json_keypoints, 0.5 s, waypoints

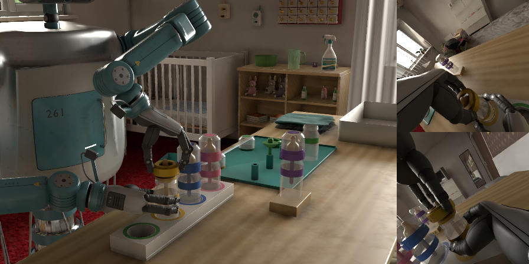R 478 43 875, 6 96 -26, 100 -6 0, 48, tips 15 14 124, 21 77 125, 4 77 125. L 480 48 952, 0 0 -100, -48 -88 0, 50, tips 15 -12 125, 21 -77 125, 4 -77 125. Base. Camera 1260 -578 1291, -71 66 -25, 68 73 -1
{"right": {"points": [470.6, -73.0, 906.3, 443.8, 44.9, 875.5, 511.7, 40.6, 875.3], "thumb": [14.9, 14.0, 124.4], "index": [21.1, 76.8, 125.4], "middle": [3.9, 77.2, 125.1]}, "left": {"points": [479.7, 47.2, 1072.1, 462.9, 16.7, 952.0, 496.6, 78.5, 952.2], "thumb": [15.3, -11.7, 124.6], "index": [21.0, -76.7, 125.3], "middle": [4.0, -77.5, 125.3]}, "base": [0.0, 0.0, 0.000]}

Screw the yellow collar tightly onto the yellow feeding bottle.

{"right": {"points": [470.7, -73.0, 905.9, 451.4, 44.4, 875.2, 504.3, 41.1, 875.0], "thumb": [17.4, 55.1, 111.4], "index": [20.2, 49.1, 117.5], "middle": [4.3, 61.5, 120.5]}, "left": {"points": [481.0, 46.4, 1064.3, 467.7, 22.5, 944.2, 494.3, 71.1, 944.4], "thumb": [16.6, -42.7, 118.5], "index": [20.1, -56.5, 121.1], "middle": [4.7, -66.2, 122.2]}}
